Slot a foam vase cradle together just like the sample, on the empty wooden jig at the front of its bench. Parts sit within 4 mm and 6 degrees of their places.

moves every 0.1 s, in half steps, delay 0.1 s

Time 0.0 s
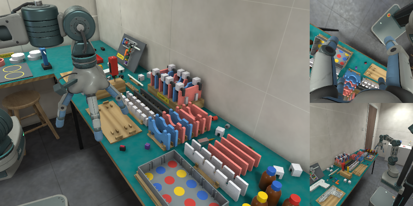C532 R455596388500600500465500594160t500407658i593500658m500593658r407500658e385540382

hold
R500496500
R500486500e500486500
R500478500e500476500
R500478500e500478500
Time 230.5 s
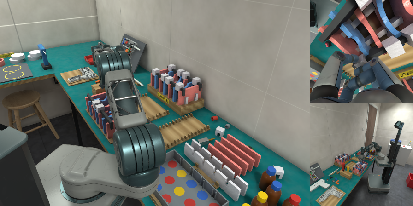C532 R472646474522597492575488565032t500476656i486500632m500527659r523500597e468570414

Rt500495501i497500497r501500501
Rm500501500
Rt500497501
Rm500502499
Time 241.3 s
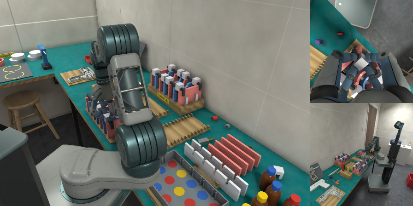C532 R449644459500600501445499584041t500470658i530500657m500530657r470500657e475547400

hold
hold
R502482499
R506460498500502500500
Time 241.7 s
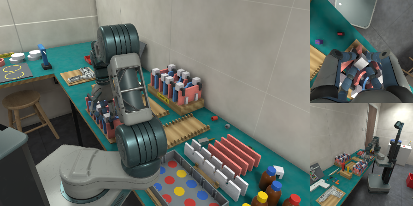C532 R448644459500600501445499584046t500467658i531500657m500532657r469500658e475547400

R532454489500506500500t500501500
R567466478500512500500
R594484469498514501500
R603498464498516501500
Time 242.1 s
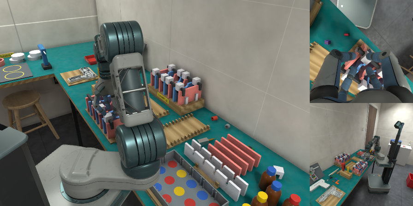C532 R456637457500600501449499586045t500468658i532500657m500532657r468500658e479543394

R606504465500516500500
R606506465500514500500
R606506465499514498500
R606506465499516498500
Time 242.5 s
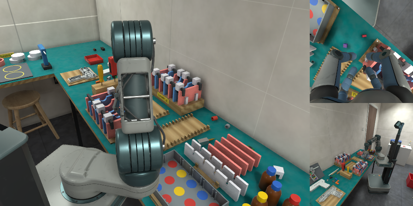C532 R478637449499600501459499591045t500468658i532500657m500532657r468500658e486541384

R606506465499516498500
R604506463500516500500
R606506465500516500500e519508476
R604506463499516498500
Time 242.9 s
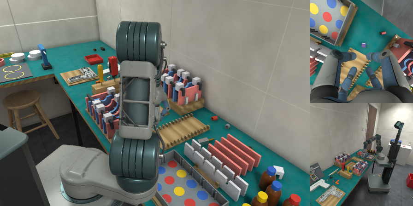C532 R500638442499600501470499595045t500468658i532500657m500532657r468500658e491540378

R604506463499516498500
R605508467502514499500
R604506466502514499500
R604506463499516498500
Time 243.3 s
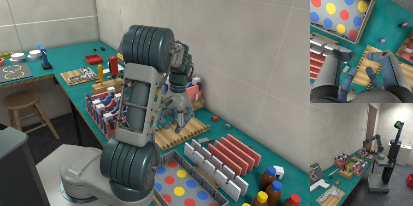C532 R523640434499600501481499598045t500468658i532500657m500532657r468500658e497542375

R606506465499516498500
R604508466499516498500
R603506464499516498500
R604506466500516497500e547528500
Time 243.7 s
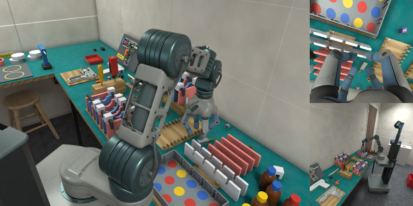C532 R546641426499600500492500600045t500468658i532500657m500532657r468500658e506545375

R607506466502516499500
R606506462500514500500
R606506465499514498500
R604508466500516497500
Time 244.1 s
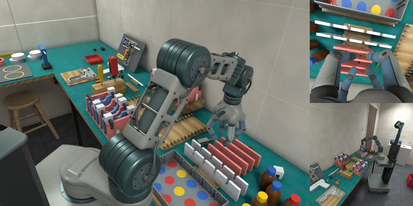C532 R568642418499600500503500600045t500468658i532500657m500532657r468500658e517551375

R603506464500516497500
R604506466500516497500
R605508467499516498500
R604512466499514498500e567564509
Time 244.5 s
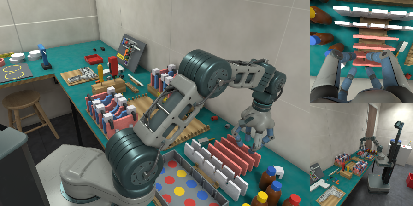C532 R591643411500600500515500599045t500468658i532500657m500532657r468500658e530558377

R600526467500514497500
R594540469500516497500
R569552480500514500500
R538560489499510498500
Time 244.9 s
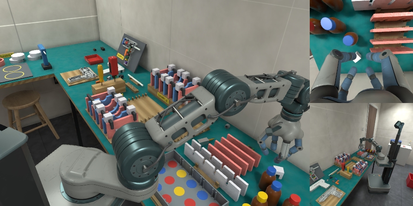C532 R614650403499600500527500596045t500468658i532500657m500532657r468500658e548577380

R515544496
R504520502
R501506504
hold
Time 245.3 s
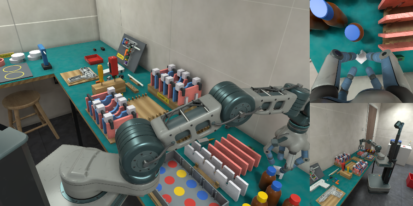C532 R617657402500600500530500595045t500468658i532500657m500532657r468500658e549581381

hold
R497516500
R497534500
R500538500
